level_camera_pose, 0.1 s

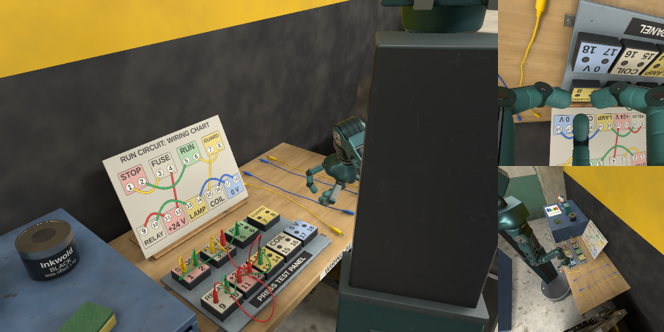R 175 619 919, -47 88 11, -77 -35 -53, 24, tips 0 -20 137, 17 10 137, -18 10 137. Base. Camera 757, -2 48 87, 100 4 0
R544655480453588511423465447024t500500500i500500500m500500500 B500500500

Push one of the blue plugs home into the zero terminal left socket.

R550658486470595498433478429024
